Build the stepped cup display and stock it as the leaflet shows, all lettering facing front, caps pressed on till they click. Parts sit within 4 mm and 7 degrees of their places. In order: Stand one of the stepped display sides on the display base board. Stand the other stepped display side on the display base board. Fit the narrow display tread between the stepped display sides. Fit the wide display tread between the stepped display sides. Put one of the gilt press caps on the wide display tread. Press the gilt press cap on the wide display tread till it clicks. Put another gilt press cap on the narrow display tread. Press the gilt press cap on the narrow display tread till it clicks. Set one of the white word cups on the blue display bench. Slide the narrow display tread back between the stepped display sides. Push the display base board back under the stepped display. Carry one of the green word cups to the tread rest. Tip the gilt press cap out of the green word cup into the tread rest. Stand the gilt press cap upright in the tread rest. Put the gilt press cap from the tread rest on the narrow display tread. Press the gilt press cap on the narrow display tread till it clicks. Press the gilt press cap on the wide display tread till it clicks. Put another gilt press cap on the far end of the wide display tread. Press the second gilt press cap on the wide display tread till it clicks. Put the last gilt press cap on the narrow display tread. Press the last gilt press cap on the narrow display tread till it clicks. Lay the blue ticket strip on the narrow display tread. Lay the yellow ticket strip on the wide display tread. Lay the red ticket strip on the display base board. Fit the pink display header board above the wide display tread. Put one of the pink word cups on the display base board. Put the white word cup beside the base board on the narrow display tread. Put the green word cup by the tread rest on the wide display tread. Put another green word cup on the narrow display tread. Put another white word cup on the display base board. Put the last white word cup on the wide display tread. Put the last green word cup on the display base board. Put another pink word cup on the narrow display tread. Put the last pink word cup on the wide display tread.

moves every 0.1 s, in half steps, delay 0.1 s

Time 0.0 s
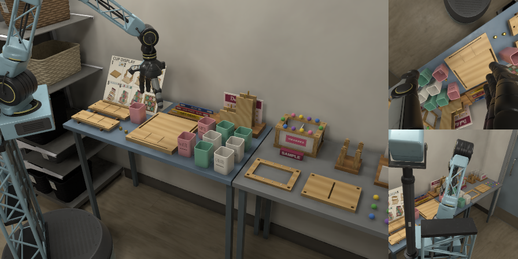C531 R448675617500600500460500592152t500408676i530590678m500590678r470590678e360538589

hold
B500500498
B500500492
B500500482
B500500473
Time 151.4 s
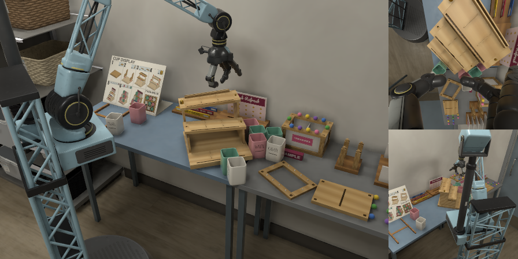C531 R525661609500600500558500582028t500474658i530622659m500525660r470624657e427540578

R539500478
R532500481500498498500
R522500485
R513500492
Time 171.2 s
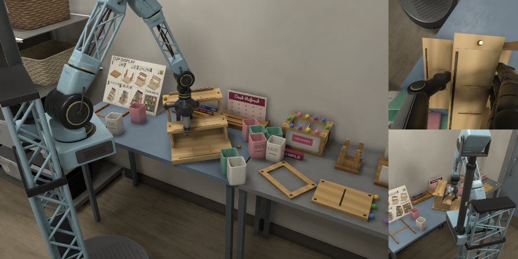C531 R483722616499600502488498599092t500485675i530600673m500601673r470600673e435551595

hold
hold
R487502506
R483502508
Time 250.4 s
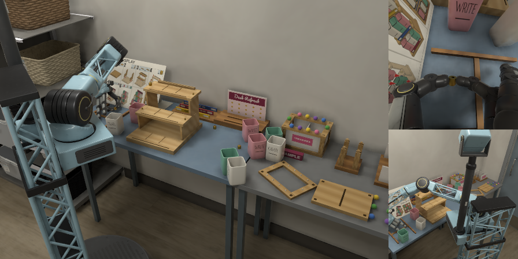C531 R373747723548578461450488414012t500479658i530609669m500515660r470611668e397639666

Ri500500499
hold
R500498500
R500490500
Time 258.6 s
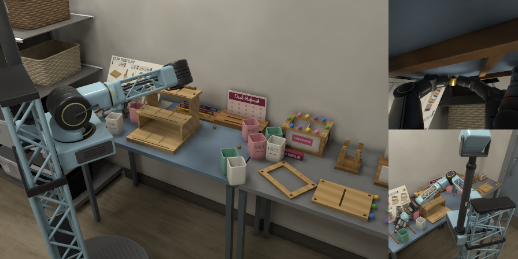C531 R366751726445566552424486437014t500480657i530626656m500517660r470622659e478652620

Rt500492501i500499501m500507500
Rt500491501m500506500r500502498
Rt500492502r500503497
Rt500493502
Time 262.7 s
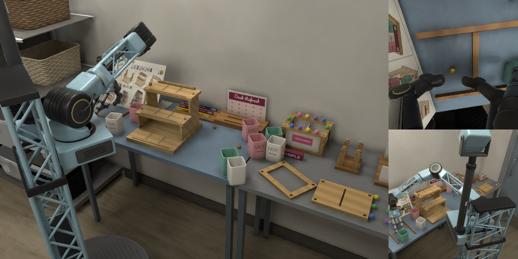C531 R367743725495600495435493424034t500470658i530625657m500528660r470625657e435619650

R503540494t500504498i500495504m500493497r500496503
R502536498t500500499i500500501m500499500r500499500
R500532498t500503499i500498502m500496499r500498502
R502524498t500500501i500503498m500502502r500503498e501518504
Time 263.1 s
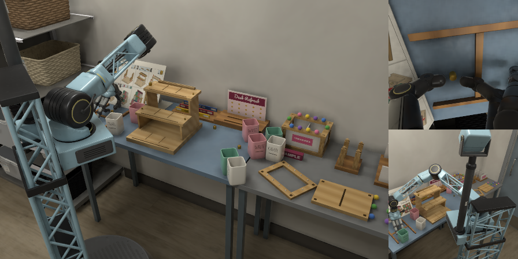C531 R367750724495600495435493424027t500472657i530622659m500523658r470622659e435623651

R502512500t500501500i500501499m500498500r500501500e502514502
Rt500499502i500501499m500502501r500501499
Ri500501499
Rt500498503i500504496
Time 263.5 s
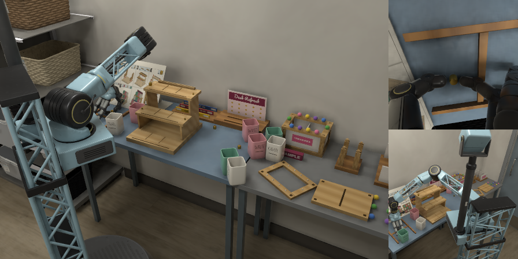C531 R368753724496600496435494424026t500474656i530622660m500523659r470624657e435625652

Rt500499503i500503497m500499501
R500502498t500503502m500496500
R499498496t500504502m500495500
Rm500495500
Rt500503501m500495500
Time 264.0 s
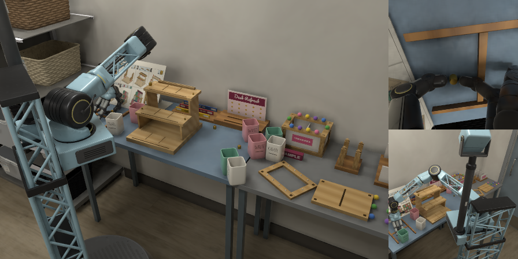C531 R368752724496600496435494424022t500476657i530621660m500521660r470625657e435624651

Rt500503500m500495500
Rt500503500m500495500
Rt500499500m500499500
Rt500500499i500501499m500497498r500496503
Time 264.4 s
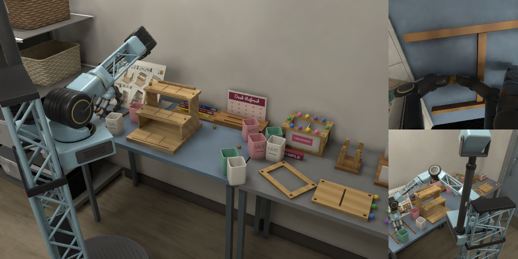C531 R368752723495600495435494424015t500478658i530621660m500517661r470625657e435624651

R500498500i500498502r500493506
R500488500t500502500i500496503m500496498r500493506
R500476500i500496503r500492506
R500460500i500496503r500492506
R502450498500502500500t500503499i500494504r500492505
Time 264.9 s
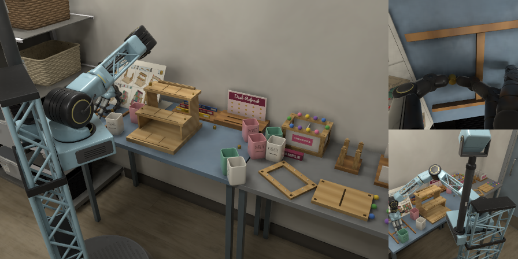C531 R367750723495600495435493424014t500478658i530617664m500516660r470617663e435623651

R503440495500508500500r500493505
R509434491498516500500i500495503m500496499r500494504e513456480
R524422481498526500500i500495503r500496503e526444466
R540412466498534500500i500495503e536426451
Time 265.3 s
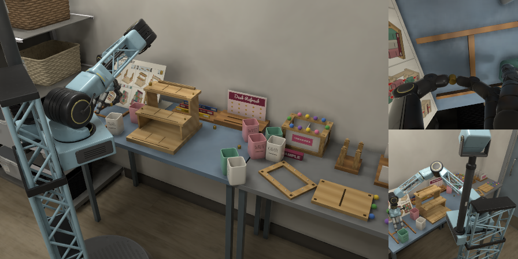C531 R368738723495600496431494428014t500479658i530611668m500516660r470608669e437614648

R550408453500536500500e542416438
R555414446500536500500
R561424443498534500500
R562428441498534502500
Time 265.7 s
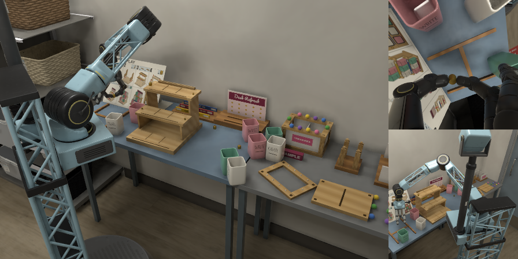C531 R378720714495600498415494448014t500479658i530606670m500516660r470606671e445597635

R568430438498536502500
R572434435498536500500e534432410
R574438435498536500500
R574444433498536500500
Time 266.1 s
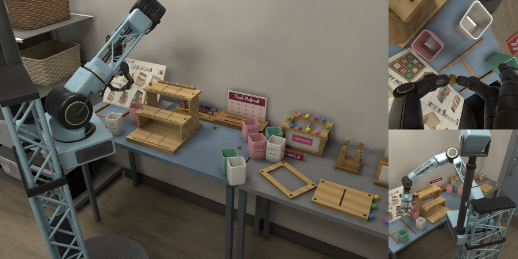C531 R392706701493600499404494471014t500479658i530606670m500516660r470606671e452581617

R575448431498536500500
R577456429498536500500
R579476426498534500500e518456411
R579500428498534502500
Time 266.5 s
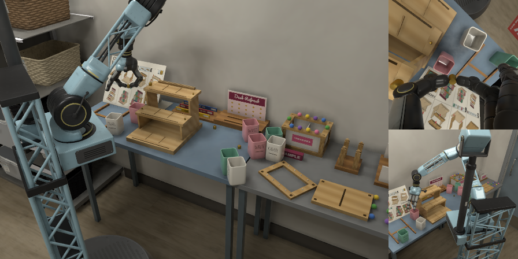C531 R407695687493600501400494498014t500479658i530606670m500516660r470606671e455567597

R566540440498534502500
R549570457498534500500
R523578477498528500500
R509566491498520500500
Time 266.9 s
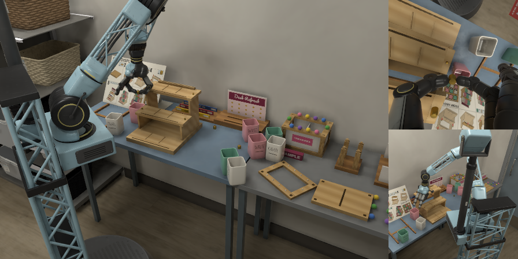C531 R421702674493600502403492523014t500479658i530606670m500516660r470606671e459563586

R503550495500512498500
R502536500
R498522500
R500514500
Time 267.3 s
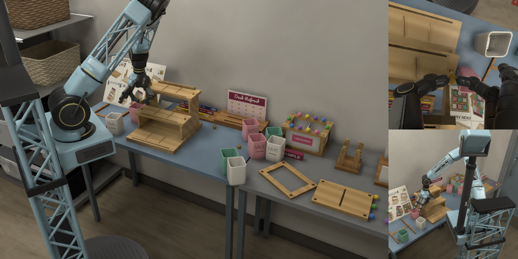C531 R422714673493600503406493532014t500479658i530606670m500516660r470606671e459567593

R500510498
hold
R500502500
hold
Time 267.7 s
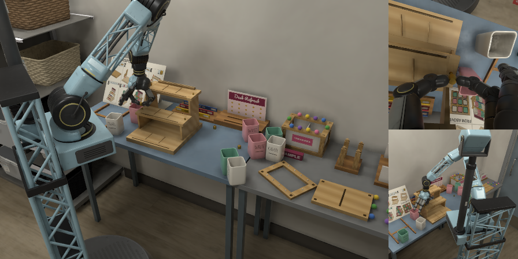C531 R422716673494600503406493532014t500479658i530606670m500516660r470606671e459567593

hold
hold
R502510502
R504520501e513518508
R504520501e511518507
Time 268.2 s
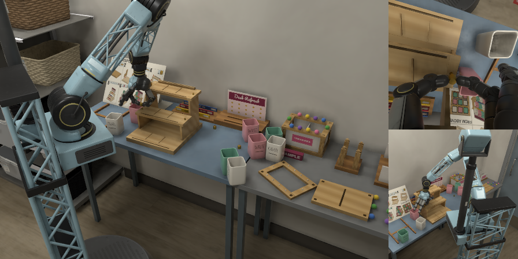C531 R423718673494600503406493532014t500479658i530606670m500516660r470606671e460569595

R502510502e505508505
R498508500e501504506
R500510500e501504506
R502510500e501504504
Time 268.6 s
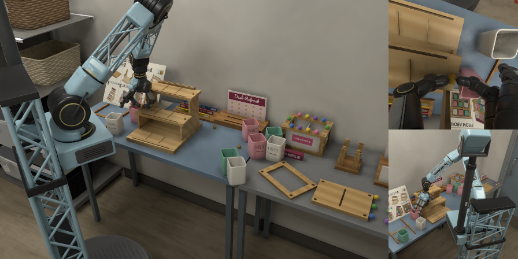C531 R423720673494600503406493532014t500479658i530606670m500516660r470606671e461571595

Re500502502
hold
R500500500
hold
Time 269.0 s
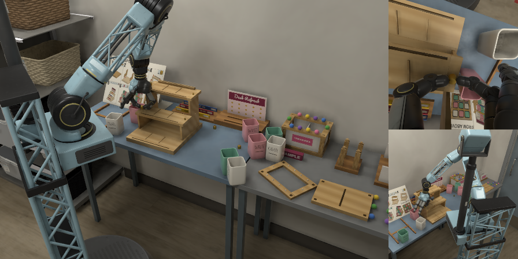C531 R423721673494600503406493532014t500479658i530606670m500516660r470606671e461571596

hold
R500492500t500501500m500498499
R500484500t500501500m500499500
R500484500t500499500m500501500
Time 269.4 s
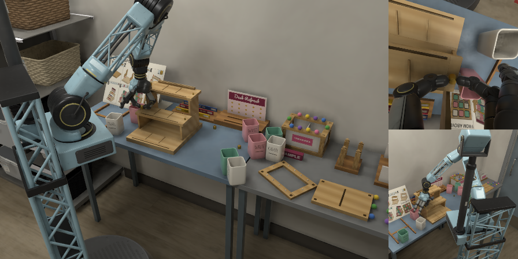C531 R423720673494600503406493532014t500479658i530606670m500516660r470606671e460571596

hold
R500500500t500498500m500501500
Rm500501500
Rt500498500
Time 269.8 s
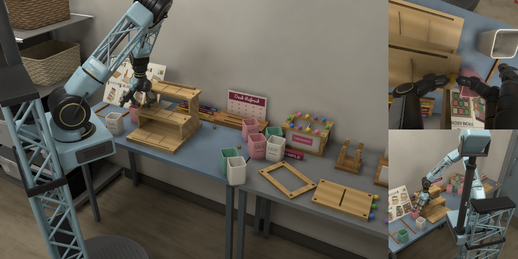C531 R423718673494600503406493532017t500477658i530606670m500518661r470606671e460570595

hold
Rt500505500i500519486m500495499r500519486
R500502500t500506500m500494499
R500506500t500506500
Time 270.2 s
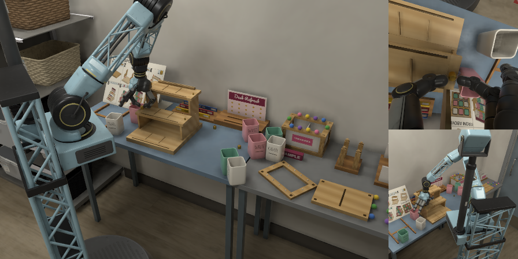C531 R423719673494600503406493532012t500479658i530620661m500515660r470619662e460570595

R500508500t500505500m500495500
R500510500t500501499i500500499m500496498r500501499
R500514500t500506496i500495504m500488493r500497503
R500514498t500510494i500493506m500480488r500493506
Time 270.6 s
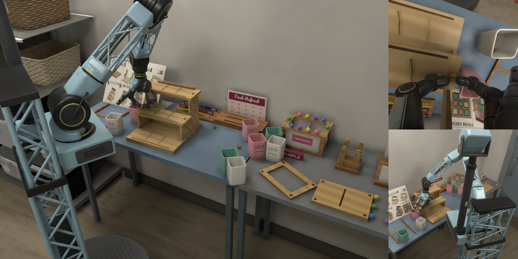C531 R423719673494600503406493532010t500481657i530623658m500515660r470624658e460570595

Rt500511494i500492506m500479487r500493506
Ri500492506m500479488r500492506
Ri500492506r500492506
Ri500492505r500492506
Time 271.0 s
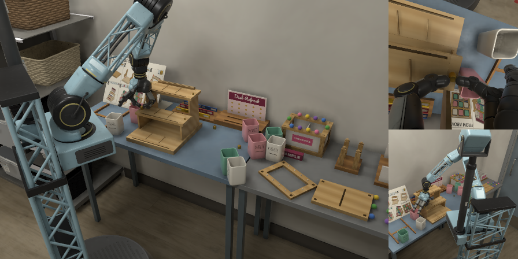C531 R423720673494600503406493532010t500481656i530613666m500515659r470614666e460570596

Rt500508497i500492505m500484492r500492505
R502506498t500506498i500492505m500487494r500492505
R502502498t500504499i500492505m500489495
R500500498t500503499i500492505m500491496r500494503
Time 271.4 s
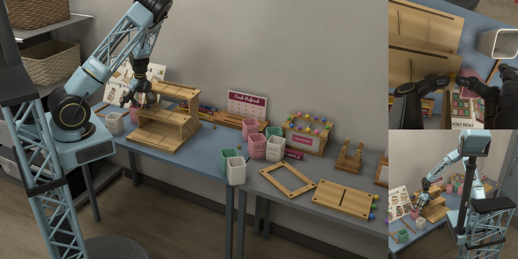C531 R423719673494600503406493532010t500481657i530605671m500514660r470606671e460570596

R500494500i500491504m500493497r500495503
R500490500t500502499i500494503m500494497r500495502
R502488498t500502499i500498501m500495497
R500490498i500503499m500496498r500499500
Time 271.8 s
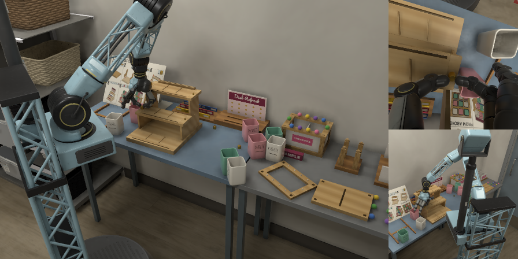C531 R423718673494600503406493532010t500480658i530596676m500514660r470600674e460570595

R500494500t500503499i500505497m500496498r500502499
Ri500506497m500498500r500504498
Ri500506497r500505497
Rt500502501i500524483m500503502r500524483
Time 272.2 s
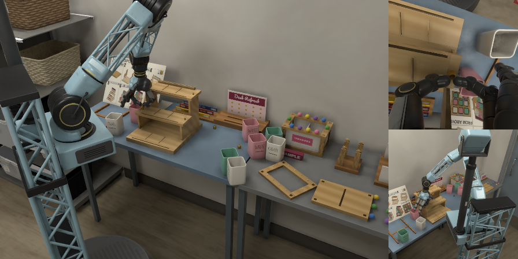C531 R423717673494600503406493532004t500482657i530601673m500509658r470601673e460569594

Rt500501500i500522485m500502501r500522485
Rt500503501i500516489m500503502r500517487
Ri500507495r500506495
Rt500503501
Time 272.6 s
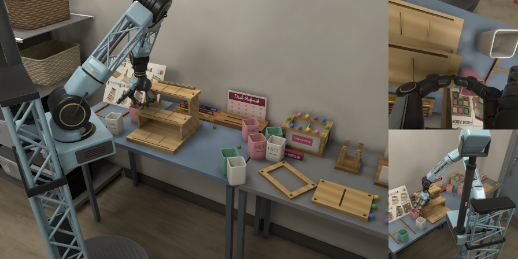C531 R423717673494600503406493532004t500484657i530624658m500512660r470623658e460569594

hold
R500500500
Rm500501500
R500490500t500496501m500504500
R500474500t500492501m500506500
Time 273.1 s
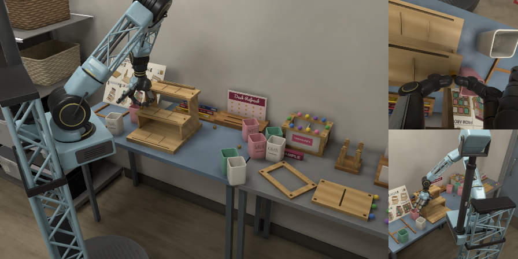C531 R423717673494600503406493532004t500486658i530625657m500513660r470625657e460569594

R502452502500504500500t500493500
R505434503500508500500
R508420515500508500500
R514410526498510500500
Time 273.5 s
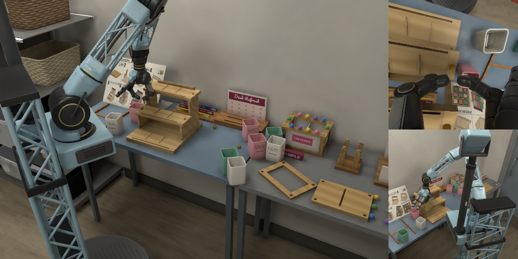C531 R424704675494600503407493536015t500479658i530625657m500518660r470625657e457562587

R524412541498512500500e493484479
R530418554500512502500
R537432563500510502500
R538444567498510500500
